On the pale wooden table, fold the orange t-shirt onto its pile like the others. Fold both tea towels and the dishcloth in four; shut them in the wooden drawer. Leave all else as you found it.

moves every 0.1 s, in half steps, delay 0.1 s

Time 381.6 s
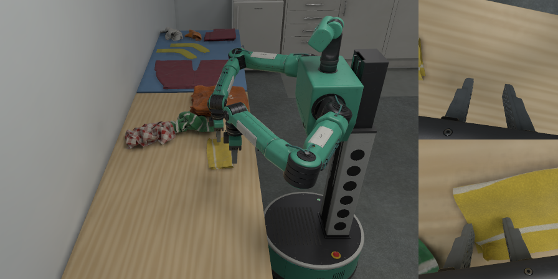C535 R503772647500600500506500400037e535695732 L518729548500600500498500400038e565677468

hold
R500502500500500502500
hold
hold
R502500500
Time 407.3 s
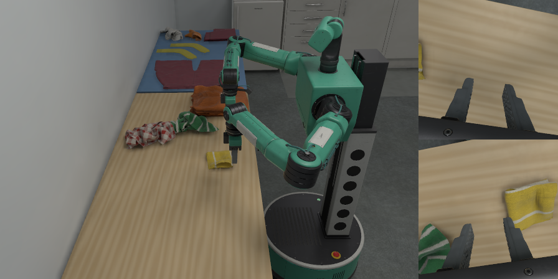C535 R517732633500600500498500400040e531675725 L518729548500600500498500400038e565677468

R502500502 B493499500
B481497500
B467494501
B456492501
B446490501
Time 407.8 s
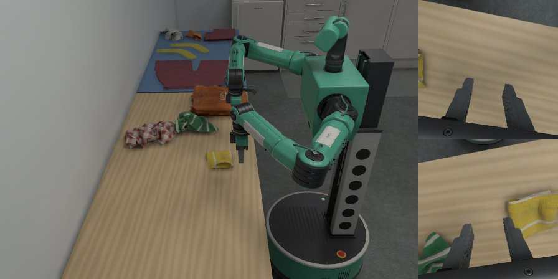C535 R527732634501600500498500400040e539675726 L527730549500600500498500400038e573677469

B441490501
B440489501
B441490500
B446491500
B453492501
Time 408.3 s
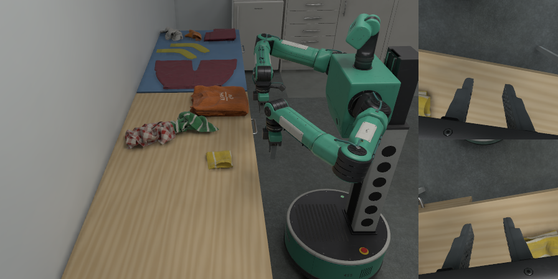C535 R559732639500600500498500400040e569675731 L560729554500600500498500400038e604677473

B464493501
B477496500
B491499500
hold
hold
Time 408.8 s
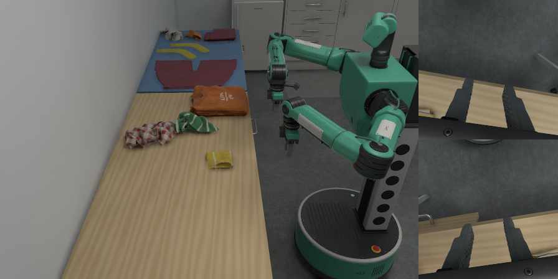C535 R573732641500600500498500400040e586675733 L573729556500600500498500400038e620677476

hold
hold
hold
hold
hold
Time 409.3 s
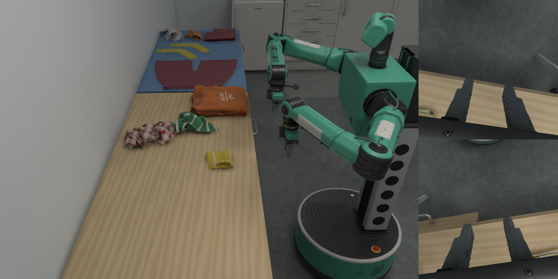C535 R573732641500600500498500400040e586675733 L573729556500600500498500400038e621677475

hold
hold
R500504516501494504500
R498512532503486508500
R496522550505480511500
